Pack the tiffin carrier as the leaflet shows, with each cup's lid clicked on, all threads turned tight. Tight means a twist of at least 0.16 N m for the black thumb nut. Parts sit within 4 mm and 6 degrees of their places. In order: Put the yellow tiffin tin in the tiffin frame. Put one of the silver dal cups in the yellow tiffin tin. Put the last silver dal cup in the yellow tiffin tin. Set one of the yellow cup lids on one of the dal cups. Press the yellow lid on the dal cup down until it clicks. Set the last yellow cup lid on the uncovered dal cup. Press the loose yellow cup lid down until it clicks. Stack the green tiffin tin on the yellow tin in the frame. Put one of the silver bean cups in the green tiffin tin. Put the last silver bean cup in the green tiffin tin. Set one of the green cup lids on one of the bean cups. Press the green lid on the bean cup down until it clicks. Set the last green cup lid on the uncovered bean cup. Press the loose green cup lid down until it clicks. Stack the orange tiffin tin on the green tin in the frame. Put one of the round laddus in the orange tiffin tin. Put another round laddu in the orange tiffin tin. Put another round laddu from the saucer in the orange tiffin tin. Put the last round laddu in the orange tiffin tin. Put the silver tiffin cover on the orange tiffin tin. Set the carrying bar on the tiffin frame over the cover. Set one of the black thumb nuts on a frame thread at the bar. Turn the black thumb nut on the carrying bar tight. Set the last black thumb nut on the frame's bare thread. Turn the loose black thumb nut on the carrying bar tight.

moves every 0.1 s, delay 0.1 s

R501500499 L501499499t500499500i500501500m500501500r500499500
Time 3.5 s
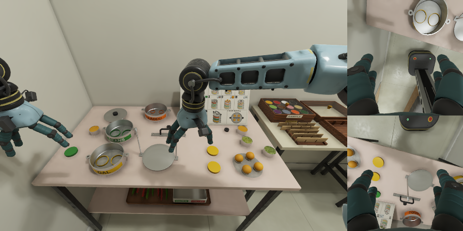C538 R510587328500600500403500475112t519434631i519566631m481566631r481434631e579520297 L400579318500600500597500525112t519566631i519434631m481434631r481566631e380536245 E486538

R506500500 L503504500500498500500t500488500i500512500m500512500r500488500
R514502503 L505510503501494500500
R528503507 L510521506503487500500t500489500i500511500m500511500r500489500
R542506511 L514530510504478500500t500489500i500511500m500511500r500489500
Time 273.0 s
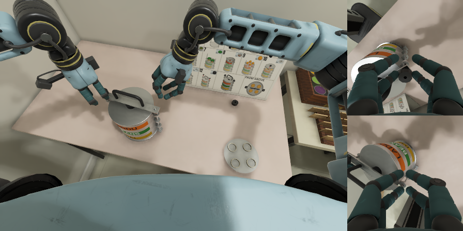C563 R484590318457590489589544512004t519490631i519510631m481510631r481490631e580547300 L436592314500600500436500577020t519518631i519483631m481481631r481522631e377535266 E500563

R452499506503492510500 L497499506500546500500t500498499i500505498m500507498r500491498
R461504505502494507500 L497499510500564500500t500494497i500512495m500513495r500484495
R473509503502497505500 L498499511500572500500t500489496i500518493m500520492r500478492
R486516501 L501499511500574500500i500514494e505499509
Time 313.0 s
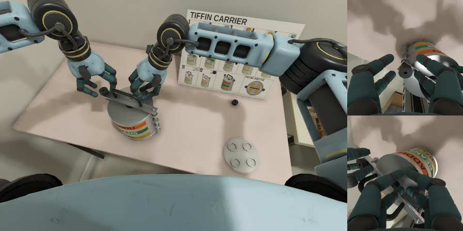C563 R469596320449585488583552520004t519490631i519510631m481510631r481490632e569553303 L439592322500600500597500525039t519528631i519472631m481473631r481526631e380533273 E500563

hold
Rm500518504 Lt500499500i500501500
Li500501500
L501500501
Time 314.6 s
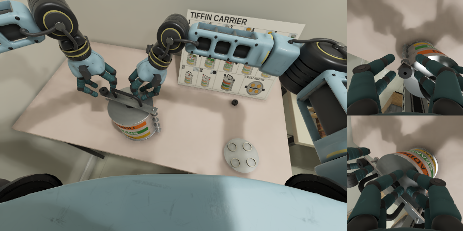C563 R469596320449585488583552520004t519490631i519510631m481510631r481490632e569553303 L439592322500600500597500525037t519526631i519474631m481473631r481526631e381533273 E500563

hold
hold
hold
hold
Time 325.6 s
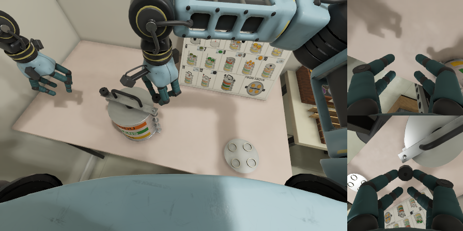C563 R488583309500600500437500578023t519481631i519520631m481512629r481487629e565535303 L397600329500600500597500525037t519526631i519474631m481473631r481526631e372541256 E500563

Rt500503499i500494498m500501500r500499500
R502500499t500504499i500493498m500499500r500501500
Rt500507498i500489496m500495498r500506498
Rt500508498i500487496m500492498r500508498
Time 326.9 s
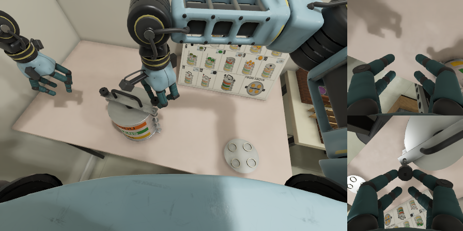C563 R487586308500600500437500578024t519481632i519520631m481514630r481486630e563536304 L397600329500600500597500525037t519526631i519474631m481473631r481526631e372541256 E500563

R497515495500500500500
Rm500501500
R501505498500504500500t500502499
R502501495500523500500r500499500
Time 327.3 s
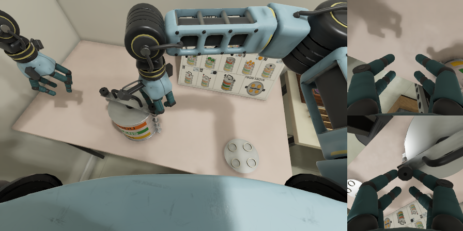C563 R485591306500600500437500578024t519481632i519520631m481515630r481485630e561538304 L397600329500600500597500525037t519526631i519474631m481473631r481526631e372541256 E500563

R503501492500546500500
R503500489500563500500t500504499i500495499m500498500r500502500
R503500488500571500500t500508498i500490497m500493498r500507498
R500500487500573500500t500509497i500487496m500490497r500510497
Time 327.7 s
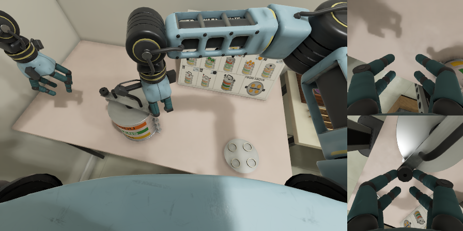C563 R485592304500600500472500596023t519480631i519520631m481516630r481484630e562538304 L397600329500600500597500525037t519526631i519474631m481473631r481526631e372541256 E500563

R498500488500574500500i500489497m500493498r500507498e496490499
R495500489501575500500t500506499i500491498m500499500r500501500e492489499
R493500490501575500500t500504499i500493498m500504501r500496501
R491500492500575500500t500503499i500495499m500505502r500495502
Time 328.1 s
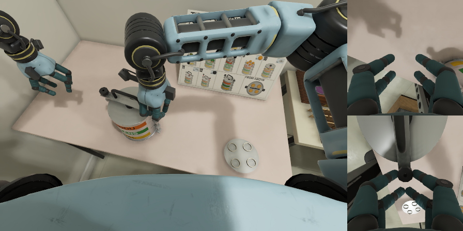C563 R484592300500600500560500580022t518482631i519520631m481508628r481492628e560534304 L397600329500600500597500525037t519526631i519474631m481473631r481526631e372541256 E500563

R491500494500571500500i500495499m500505502r500495502
R493500496500552500500i500496499m500504501r500496501
Rt501502500r500497501
Ri500496499m500502500
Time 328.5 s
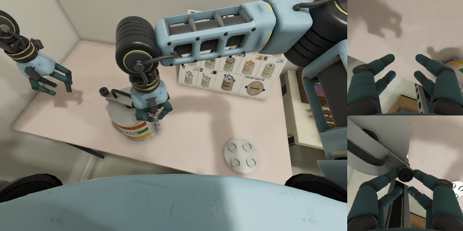C563 R482592298500600500598500521023t518481631i519521631m481514630r481486630e558533304 L397600329500600500597500525037t519526631i519474631m481473631r481526631e372541256 E500563

Ri500496499m500502500r500498500
hold
Rt500502499i500497499
Rt500501499i500498499 L504497501500501500500t500494500i500505500m500505500r500495500
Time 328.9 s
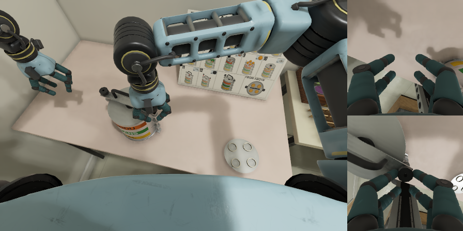C563 R481592298500600500599500516024t519481632i519521631m481516630r481484630e557532304 L397600329500600500597500525037t519526631i519474631m481473631r481526631e372541256 E500563

R502499499t500500501i500499500m500499500r500501500 L510492504499503499500e504493510
R502499499500499500500t500498500i500502500m500502500r500499500 L520488511497508498500t500494500i500505500m500505500r500495500
R502499499500498500500t500496500i500504500m500504500r500496500 L532487518495513496500t500494500i500505500m500505500r500495500
R502499499500497500500t500493500i500508500m500508501r500491501 L541488523494519494500t500494500i500505500m500505500r500495500
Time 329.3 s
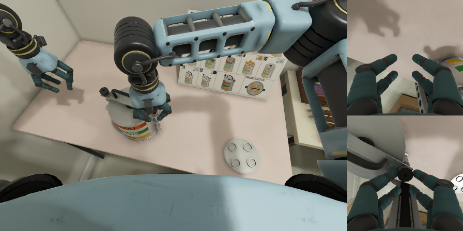C563 R482592298501600500599499517028t519479632i519522631m481517630r481483630e558532304 L402597332502600497598499518024t519519631i519479631m481479631r481521631e374539262 E500563

R502499499500497500500t500495500i500504500m500508501 L547489527493523492500t500494500i500505500m500505500r500495500
R503499499500487500500t500498500i500500499m500505501 L551490526492527490500t500494500i500505500m500505500r500495500
R506500500500468501500t500501499i500498500 L554490523492529488500t500495500i500505500m500505500r500495500
R509500502500449501500m500501500 L556491516492531486500i500505500m500505500r500495500
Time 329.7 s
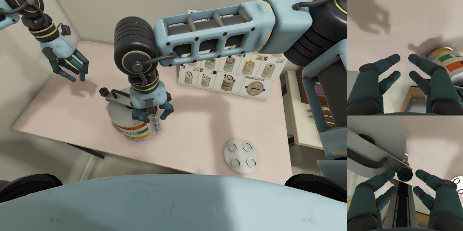C563 R482592298501600500595499530035t519475631i519526631m481524631r481476631e558533303 L417594340509599486599489491011t519512631i519485631m481485631r481515631e383536277 E500563

R510500504500436500500 L558491507493531484500i500505500m500505500r500495500e530498533
R509499507500430500500 L557492496494531483500t500498499i500502499m500502499r500498499
R508499509500428500500 L555491485495531482500t500494498i500508497m500508497r500492497
R506499510500427500500 L552492476496530482500t499500500i500501500m500502500r500499500
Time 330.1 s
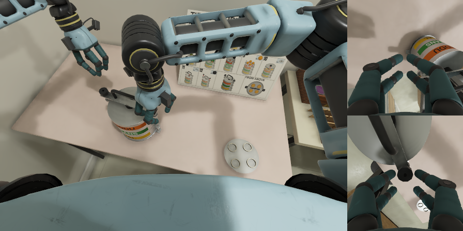C563 R485591300500600500550500587033t519476631i519525631m481524631r481476631e561535304 L436591340520594473586470459002t519508631i519490630m481489630r481510630e391536286 E500563

R503500510500427500500 L549492469496528482500t500502501
R500500510500426500500t500504500i500494500m500495500r500505500 L546494465497525483500t500503501
R498500510500426500500 L544496463497521484500i500499501m500499501
R497500508500438500500t500504500i500494500m500495500r500505500 L538500466498517487500
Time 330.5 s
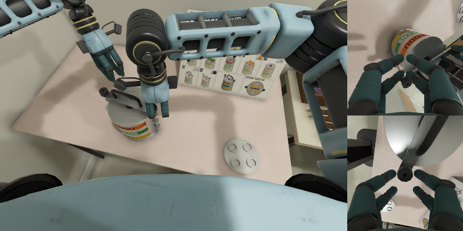C563 R485591304500600500470500595027t519478631i519521631m481521631r481479631e561538304 L451589330528589463563454438004t519510631i519490631m481490631r481510631e393538287 E500563

R498500505500459500500t500504500i500495500m500495500r500505500 L529505473498512490500
R501499500500492500500t500504500i500499500 L519512482499507494500
R504499495500527500500t500502499i500494498m500495498r500504498 L510518490
R505499491500553500500t500507498i500486495m500489496r500511496 L505519495500501498500
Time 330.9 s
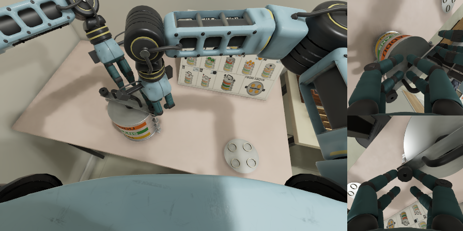C563 R485591305500600500449500586024t519480631i519520632m481516631r481483631e561538304 L459592323531586458552448432004t519510631i519490631m481490631r481510631e393541288 E500563

R504500489500567500500t500511495i500479491m500483492r500517492 L502515498
R502499487500572500500t500512496i500479492e500492499 L501510499
R500499486500574500500t500513495i500478491m500490495r500510495 L501506499
R497499487500575500500m500493497r500507497 L501504499
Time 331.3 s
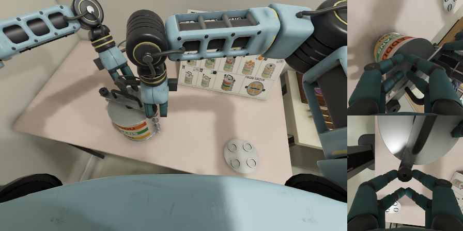C563 R485592302500600500523500597021t519481630i519518631m481506626r481494626e562536304 L459596323532585458551448432003t519510631i519491631m481491631r481510631e393543288 E500563

R495499488500575500500
R492499490500575500500 L501502498m500498501
R491499492500575500500 Lm500497501
R492499494501562500500t500506498i500489496m500496498r500504498 Li500497502
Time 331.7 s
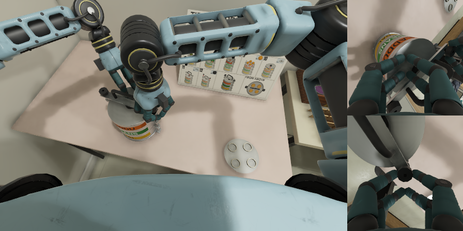C563 R483592299500600500588500548021t519481630i519518631m481506627r481494626e559534304 L459597323532585458551448432002t519510631i519492630m481493630r481510631e393543288 E500563

Rt500501500i500501500m500500499r500500499 Li500496502m500496502
R500499499500505500500t500498500i500502500m500502500r500498500 Lm500495502
R505499500500472500500t500496500i500504500m500504500r500496500 Li500495502
R509499502500448500500t500494500i500504500m500510502r500490502 Lm500494502
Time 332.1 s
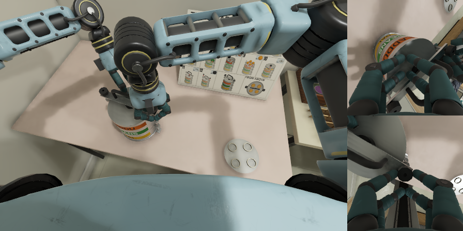C563 R482591298501600500596500528026t519479630i519521631m481508627r481492627e558533304 L459597323532585459551448432002t519510631i519492630m481492630r481510631e393543288 E500563

R511499505500434500500m500513503r500488503 Li500494502
R510500508500428500500t500499501m500512504r500488504 Lm500494502
R508500509500427500500m500509503r500491503 Li500494502m500493503
R505500510499426500500 Li500494502
